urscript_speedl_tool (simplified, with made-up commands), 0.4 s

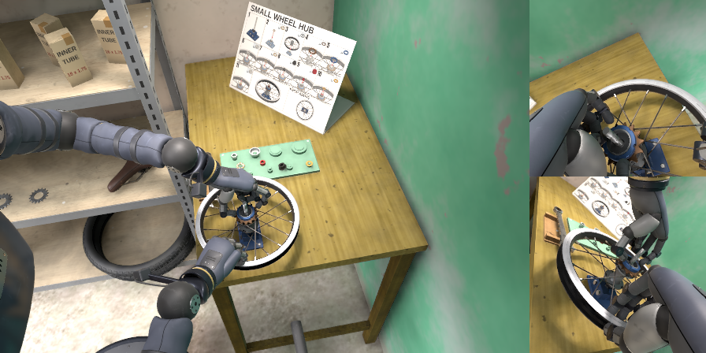R -143 820 432, 13 94 31, 36 -34 87, 9, tips 15 33 124, 21 57 126, 5 58 125, -12 59 122, -28 54 109. L -95 795 541, 9 97 -21, -95 2 -30, 30, tips 16 -15 107, 16 -78 108, 6 -43 74, -10 -40 65, -21 -40 59. Base. Camera 897, -5 77 63, 100 6 0

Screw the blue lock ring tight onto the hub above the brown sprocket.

right: speedl(in_tool([0.000, 0.000, 0.000, 0.00, 0.00, 0.00]), a=5)
right: rq_move(255)
right: set_thumb([0.000, 0.000, 0.000])
right: set_index([0.000, 0.000, 0.000])
right: set_middle([0.000, 0.000, 0.000])
right: set_ring([0.000, 0.000, 0.000])
right: set_little([0.000, 0.000, 0.000])
left: speedl(in_tool([-0.007, -0.003, -0.001, 0.47, -0.04, -2.00]), a=5)
left: rq_move(175)
left: set_thumb([0.000, 0.000, 0.000])
left: set_index([0.000, 0.000, 0.000])
left: set_middle([0.000, 0.000, 0.000])
left: set_ring([0.000, 0.000, 0.000])
left: set_little([0.001, 0.001, 0.003])
set_base([0.000, 0.000, 0.000])
